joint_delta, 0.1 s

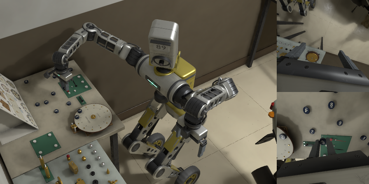R joints 125 62 -117 96 -74 94 21, 438 -351 85, 0 -1 -100, 17 -99 1, 22. L joints 0 143 4 67 140 -111 -11, 325 466 334, 0 0 -100, 0 100 0, 110. Torso joints 234. Base. Camera 1021 1009 1469, -45 -55 -70, -78 62 1

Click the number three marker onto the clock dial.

R509449500575537463779478 L500500500499500500500500 B500500500
